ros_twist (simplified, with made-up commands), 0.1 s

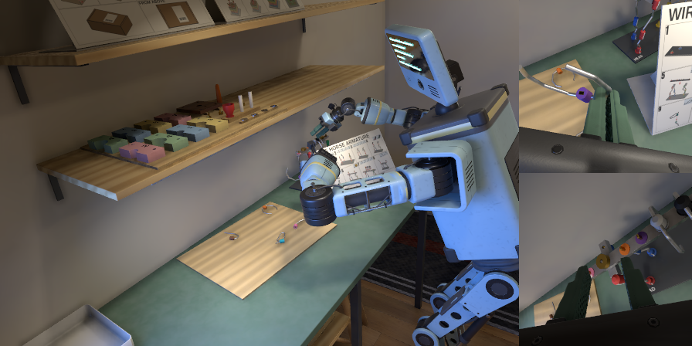R 754 -257 276, 71 29 -64, -16 -82 -54, 36. L 578 98 251, 67 -49 -55, -67 -73 -16, 3. Base. Camera -247 1324 916, 61 -69 -40, -78 -62 -12

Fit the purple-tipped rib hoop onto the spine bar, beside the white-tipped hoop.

right_twist: {linear: {x: -0.028, y: 0.018, z: 0.040}, angular: {x: 0.71, y: 0.16, z: -0.05}}
right_gripper: {position: 0.036}
left_twist: {linear: {x: -0.025, y: -0.122, z: 0.058}, angular: {x: -0.67, y: 0.03, z: 0.30}}
left_gripper: {position: 0.000}
cmd_vel: {linear: {x: 0.000, y: 0.000}, angular: {z: 0.00}}
